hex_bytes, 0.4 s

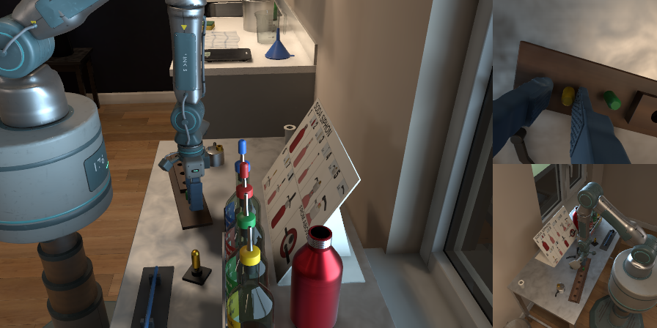R -148 674 987, -1 100 0, -26 0 96, 27. Base. Camera 707, -1 50 87, 100 1 0

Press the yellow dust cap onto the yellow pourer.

7FA7F684A800800800FEA800800800
